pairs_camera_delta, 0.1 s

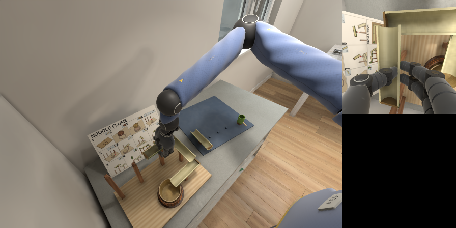R -49 183 796, -16 59 79, 60 69 -39, 0, tips 0 -12 176, 15 9 178, -15 10 177. Base. Camera 1678, -7 -72 -69

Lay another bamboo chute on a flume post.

position x=+0 y=+2 z=+2 thumb thumb_x=+0 thumb_y=+15 thumb_z=-7 index index_x=+0 index_y=-12 index_z=-5 middle middle_x=+0 middle_y=-10 middle_z=-5 | base forward=+0 left=+0 turn_left=+0.0
